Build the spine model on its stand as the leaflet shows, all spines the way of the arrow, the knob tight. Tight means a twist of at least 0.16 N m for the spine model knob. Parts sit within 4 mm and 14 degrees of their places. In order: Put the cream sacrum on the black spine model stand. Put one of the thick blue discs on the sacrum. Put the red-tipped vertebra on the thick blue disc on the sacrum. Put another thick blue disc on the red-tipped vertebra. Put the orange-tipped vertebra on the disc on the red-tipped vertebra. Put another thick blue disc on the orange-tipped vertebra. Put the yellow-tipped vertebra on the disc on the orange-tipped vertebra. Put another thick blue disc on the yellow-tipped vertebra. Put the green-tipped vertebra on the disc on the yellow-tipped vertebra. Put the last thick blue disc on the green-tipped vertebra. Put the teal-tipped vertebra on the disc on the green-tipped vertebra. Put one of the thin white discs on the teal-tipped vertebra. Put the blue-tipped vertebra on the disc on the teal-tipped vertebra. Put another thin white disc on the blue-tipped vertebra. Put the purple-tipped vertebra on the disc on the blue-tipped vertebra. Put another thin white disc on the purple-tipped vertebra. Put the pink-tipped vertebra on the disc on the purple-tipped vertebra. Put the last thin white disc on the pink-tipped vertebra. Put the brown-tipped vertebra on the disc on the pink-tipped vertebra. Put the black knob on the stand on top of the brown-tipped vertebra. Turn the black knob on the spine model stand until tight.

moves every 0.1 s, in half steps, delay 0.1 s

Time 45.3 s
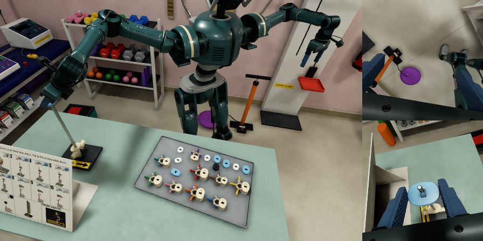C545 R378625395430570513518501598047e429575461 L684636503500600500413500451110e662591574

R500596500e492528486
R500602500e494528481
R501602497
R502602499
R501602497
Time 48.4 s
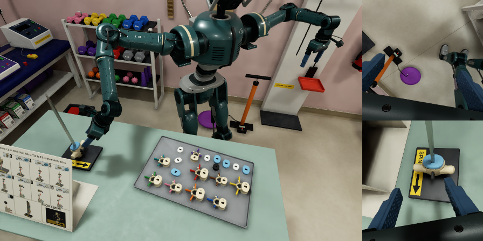C545 R403670388436576485478501598065e428582456 L683636503500600500413500451110e662591574

R577496472504442490500
R582496472507442491500
R584496473507442491500
R588498471507442491500
R590500473506442493500
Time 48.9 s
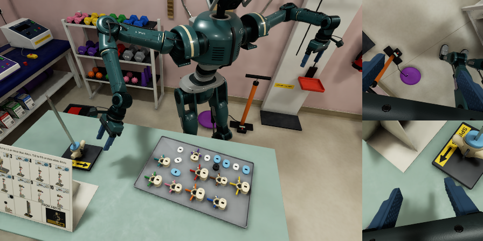C545 R424669381458582461432500573065e428578459 L683636503500600500413500451110e662591574

R594500471507442495500
R599502471507442495500
R603504472507442497500
R606506473506442498500
R608508474504442498500
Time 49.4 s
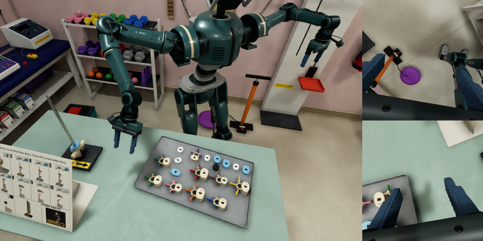C545 R449670373485586451404499528065e429580453 L683636503500600500413500451110e662591574

R609510475502442499500
R612514477500442500500
R612516478498440501500
R614520482497440499500
R613522485495442498500
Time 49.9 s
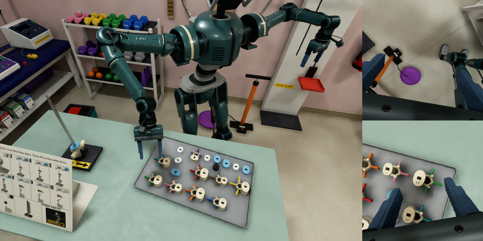C545 R476673367509587451402499480065e430586444 L683636503500600500413500451110e662591574

R612528487494442496500
R609530491491442495500
R608534498490442491500
R606536503489444489500
R598540506490444487500
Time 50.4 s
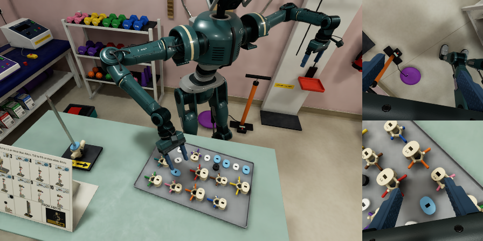C545 R508682364540582459429499430065e436604429 L683636503500600500413500451110e662591574

R593542510489446485500
R581540516489450485500
R566534518492456486500
R547526515495468489500
R533518510496478491500
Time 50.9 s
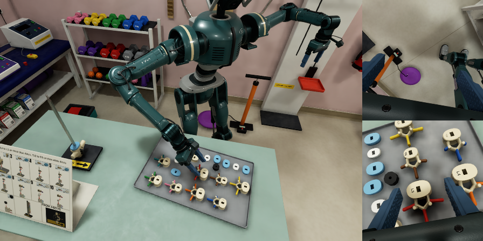C545 R529692367564573476465499406065e443618422 L684636503500600500413500451110e662591574

R519510505498488494500
R508504503499494498500
hold
hold
R499514498500504500500
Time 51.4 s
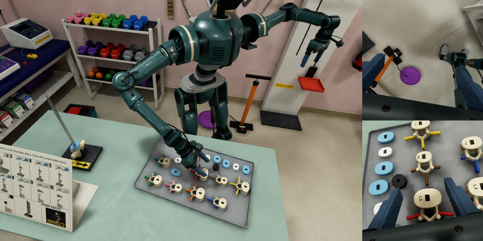C545 R533694368568571480473499404065e444620422 L683636503500600500413500451110e662591574

R499526498500508500500
R501538497500510500500e511510491
R501542497500510500500e510512493
R501538497
R498536501501504502500
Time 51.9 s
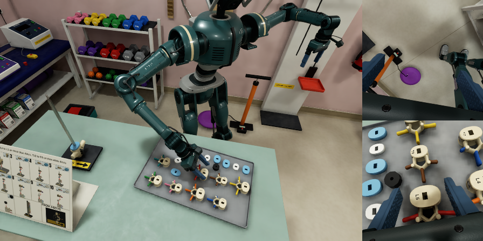C545 R533702368567571476467499406065e447624421 L684636503500600500413500451110e662591574

R497532499
R500528500
R500518500
hold
hold
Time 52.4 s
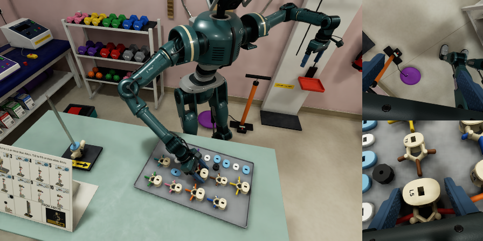C545 R533708368566571475466499406065e449627420 L683636503500600500413500451110e662591574

R498500501500500500493
hold
R500500500500500500493
hold
R500500500500500500493
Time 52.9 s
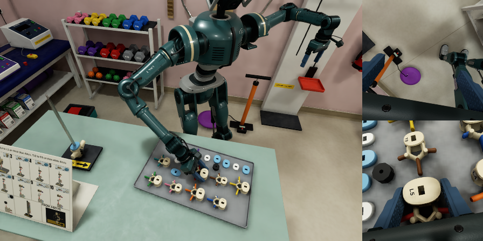C545 R533708368566571475466499406053e448627420 L683636503500600500413500451110e662591574

R500500500
R500496500
R499482498500500500493
R499466498
R502450499
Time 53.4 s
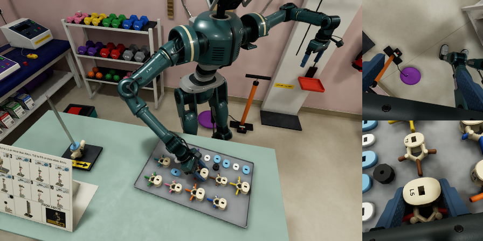C545 R532706367566571475465499406050e447625420 L683636503500600500413500451110e662591574

R500442500
R501448502
R500458500
R500476500
hold
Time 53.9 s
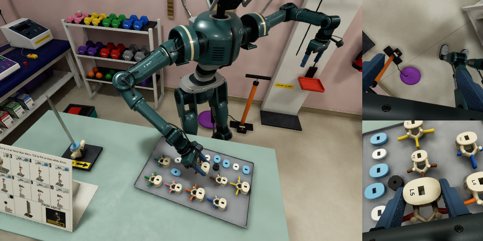C545 R533694367566571475465499406050e444619421 L683636503500600500413500451110e662591574

hold
hold
R490488498500504500500
R477474492500510500500
R460454487500520500500
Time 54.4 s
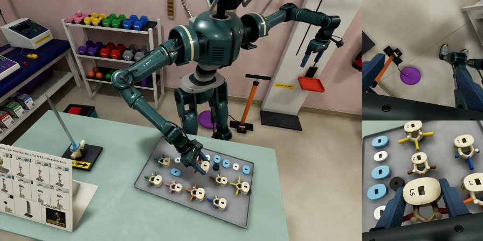C545 R530691367565571473462499407050e443616422 L684636503500600500413500451110e662591574

R445436484500528500500
R431422481500534500500
R423416478500538500500
R420414480500542500500
R418416480501544502500
